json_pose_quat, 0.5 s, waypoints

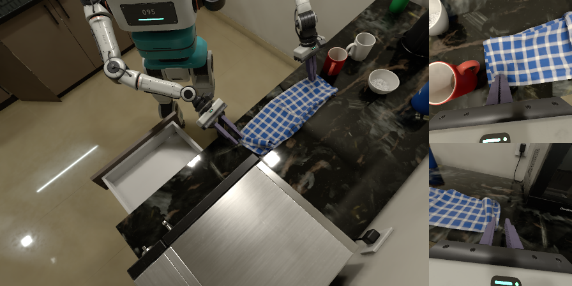R 539 330 946, 54 71 -45, 80 -60 0, 25. L 223 662 928, 27 26 -93, 60 -80 -5, 2. Camera 1028 339 1900, -44 -9 -89, -4 100 -9
{"right": {"position": [0.539, 0.330, 0.946], "rotation": [0.233, -0.764, -0.379, -0.468], "gripper": 0.025}, "left": {"position": [0.223, 0.662, 0.928], "rotation": [0.084, -0.933, -0.305, -0.171], "gripper": 0.002}}

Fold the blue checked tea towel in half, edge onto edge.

{"right": {"position": [0.524, 0.323, 0.961], "rotation": [0.234, -0.764, -0.378, -0.468], "gripper": 0.032}, "left": {"rotation": [0.080, -0.933, -0.307, -0.171], "gripper": 0.000}}
